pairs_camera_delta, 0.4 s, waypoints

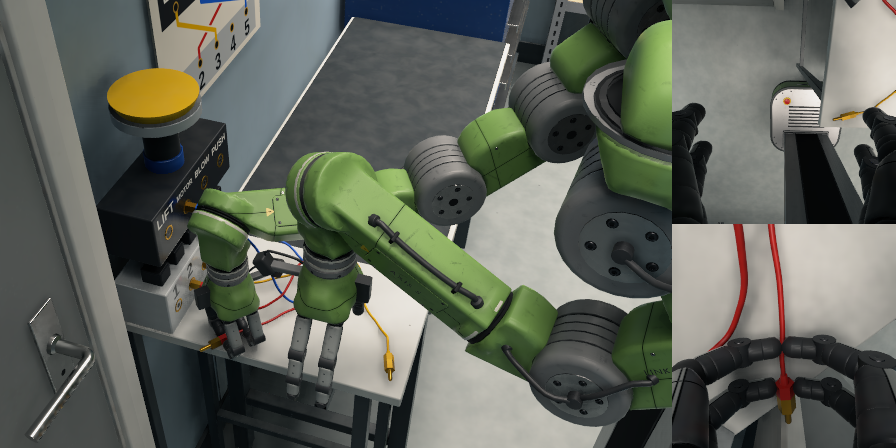R -159 180 1187, -2 74 68, 51 59 -63, 0, tips 18 -8 131, 18 7 130, -18 15 129, -18 -14 130. L -11 152 941, -3 74 67, 30 -64 71, 126, tips 18 74 147, 18 -74 147, -18 -74 147, -18 74 147. Base. Camera 932, 3 -74 -67

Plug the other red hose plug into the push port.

R: position x=+2 y=+3 z=+3 rotation rx=-0.1 ry=+0.1 rz=+0.0 thumb thumb_x=+0 thumb_y=+19 thumb_z=-15 index index_x=+0 index_y=-28 index_z=-24 middle middle_x=+0 middle_y=-28 middle_z=-19 ring ring_x=+0 ring_y=+28 ring_z=-20 | L: position x=+0 y=+0 z=+0 rotation rx=+0.0 ry=+0.1 rz=-0.1 | base forward=+0 left=+0 turn_left=+0.0
